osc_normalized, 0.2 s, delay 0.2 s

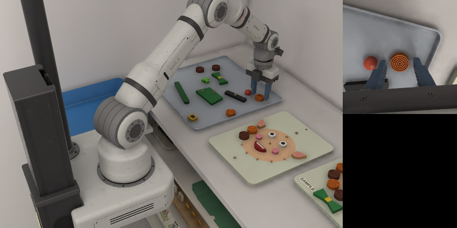R 675 201 869, 0 0 -100, 33 -94 0, 46. Base. Camera -240 -937 1808, 35 73 -58, 89 -45 -3

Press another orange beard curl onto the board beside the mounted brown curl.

[0.000, 0.000, -0.011, 0.000, 0.000, 0.000, 0.16, 0.000, 0.000, 0.000]
